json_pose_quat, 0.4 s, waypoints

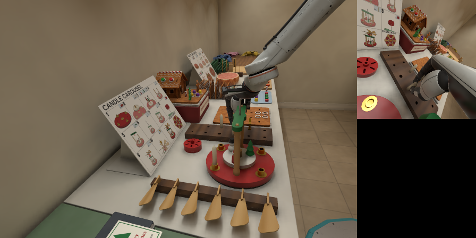R 561 -306 83, 1 -8 -100, 16 -98 8, 0, tips 22 50 177, 23 80 178, 9 61 101, -14 57 90, -30 56 80. Base. Camera 767 499 485, 3 -91 -41, -100 1 -10
{"arm": {"position": [0.561, -0.306, 0.083], "rotation": [0.042, 0.996, 0.079, 0.002], "gripper": 0.000, "thumb": [0.022, 0.050, 0.177], "index": [0.023, 0.080, 0.178], "middle": [0.009, 0.061, 0.101], "ring": [-0.014, 0.057, 0.090], "little": [-0.030, 0.056, 0.080]}, "base": [0.000, 0.000, 0.000]}

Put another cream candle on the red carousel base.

{"arm": {"position": [0.560, -0.305, 0.114], "rotation": [0.042, 0.996, 0.082, 0.006], "thumb": [0.022, 0.058, 0.175], "index": [0.024, 0.074, 0.176], "middle": [0.009, 0.061, 0.094], "ring": [-0.014, 0.058, 0.083], "little": [-0.030, 0.058, 0.075]}}
